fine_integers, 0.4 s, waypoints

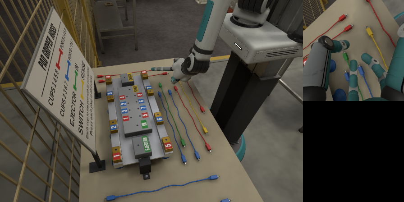R 388 34 97, 4 -70 -71, -4 71 -70, 36, tips 0 -26 147, 113 -37 129, 15 21 147, -15 21 147, -113 -37 129. Base. Camera 678 719 668, -16 -67 -73, -97 23 1
38847,3391,9718,-752,28862,-11840,3574,0,-2648,14677,11254,-3658,12920,1505,2066,14659,-1507,2067,14659,-11253,-3659,12920,0,0,0

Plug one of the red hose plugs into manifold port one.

37781,3462,5825,-712,28714,-12214,3613,0,-2665,14643,11332,-3674,12943,1543,2044,14633,-1546,2044,14633,-11332,-3675,12943,-17,-10,2
